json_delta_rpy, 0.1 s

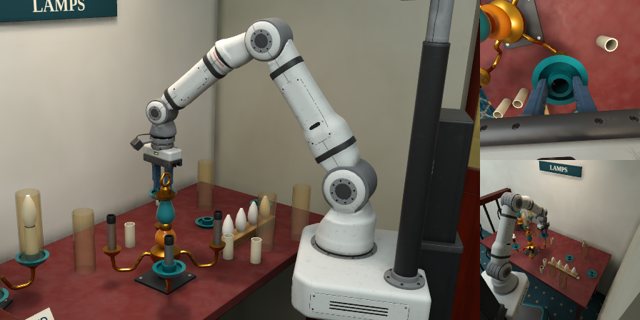R 576 -135 216, 0 0 -100, 87 -50 0, 35. Camera 92 1384 809, 16 -94 -30, -98 -18 4

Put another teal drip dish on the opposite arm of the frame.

{"arm": {"position": {"x": 0.1, "y": 0.2, "z": -5.9}, "grip": 0.28}}
